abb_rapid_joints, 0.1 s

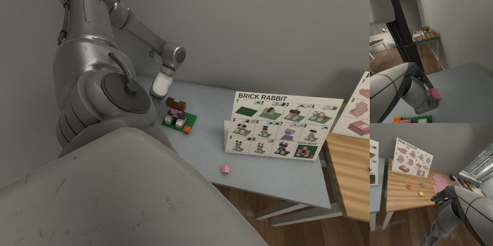R joints 23 47 -4 126 40 -100 34, 588 -381 355, 0 0 -100, 100 -2 0, 104, tips 9 -10 133, 25 112 135, 7 113 135, -11 113 131. L joints 50 92 -99 85 -64 83 45, 274 585 178, -29 28 -91, 70 72 0, 15, tips 15 -29 134, 16 -70 135, 7 -49 68, -11 -46 60. Torso joints 828. Base. Head 55 55. Camera 95 60 766, 33 47 -82, 82 -57 0
T_ROB_R: MoveAbsJ [23.0,46.6,-3.6,125.6,40.5,-99.9,34.0], vmax, fine, tool0;
T_ROB_R: g_MoveTo 103.7;
T_ROB_R: Set_thumb [8.7,-10.2,133.0];
T_ROB_R: Set_index [24.9,112.3,134.9];
T_ROB_R: Set_middle [6.5,112.7,135.3];
T_ROB_R: Set_ring [-11.4,113.1,131.3];
T_ROB_L: MoveAbsJ [50.0,92.0,-98.5,84.7,-64.1,83.2,44.8], vmax, fine, tool0;
T_ROB_L: g_MoveTo 14.5;
T_ROB_L: Set_thumb [15.0,-28.9,133.8];
T_ROB_L: Set_index [16.2,-70.5,135.0];
T_ROB_L: Set_middle [7.2,-48.7,67.5];
T_ROB_L: Set_ring [-10.6,-46.3,60.1];
Set_torso [828.0];
Set_base [0.0,0.0,0.0];
Set_head [54.9,55.0];

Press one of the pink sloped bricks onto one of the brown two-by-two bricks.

T_ROB_L: MoveAbsJ [55.5,88.0,-96.6,83.3,-68.7,90.1,44.5], vmax, fine, tool0;
T_ROB_L: g_MoveTo 0.0;
T_ROB_L: Set_thumb [16.7,-53.3,126.4];
T_ROB_L: Set_index [20.2,-46.7,126.5];
T_ROB_L: Set_middle [7.2,-47.9,67.7];
T_ROB_L: Set_ring [-10.6,-45.9,60.2];
Set_base [0.1,-0.1,0.0];
